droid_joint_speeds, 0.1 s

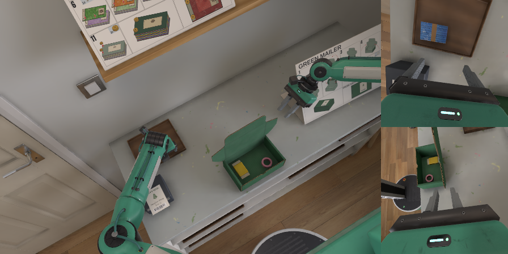R joints 78 55 -93 96 117 -55 -64, 591 -206 193, -2 63 -77, 100 3 0, 30. L joints 81 40 -102 77 79 -63 44, 716 297 112, 19 1 -98, 5 -100 0, 101. Torso joints 730. Base. Camera 181 282 1186, 48 -12 -87, -47 -87 -14

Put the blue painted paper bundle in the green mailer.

[-0.01, 0.00, 0.00, -0.01, 0.00, 0.01, -0.02, 0.73, -0.06, -0.33, 0.08, -1.04, 0.36, 0.06, -0.77, 0.08, 0.008, 0.000, 0.000, 0.00]
